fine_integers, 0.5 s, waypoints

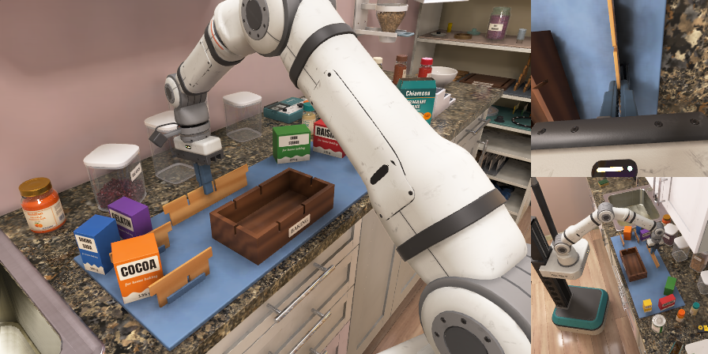R 669 128 56, -13 -6 -99, 90 42 -14, 3. Camera -93 297 503, 81 -33 -48, -39 -92 -2
66920,12783,5550,-16469,-25772,1780,301

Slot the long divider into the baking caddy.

64723,11144,9516,-16497,-25791,1725,0
